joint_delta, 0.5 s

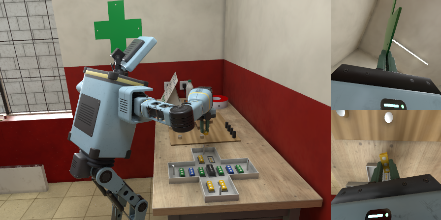R joints 105 99 -75 127 -85 95 -38, 313 -470 107, 0 -1 -100, 91 -42 0, 19. L joints 53 -11 25 137 -58 24 132, 345 343 477, 7 3 100, -87 -49 8, 4. Torso joints 440. Base. Camera -624 -1240 635, 62 72 -32, 75 -66 -5

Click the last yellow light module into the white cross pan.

R499661462454495465418481 L503505498500498497503496 B500500500
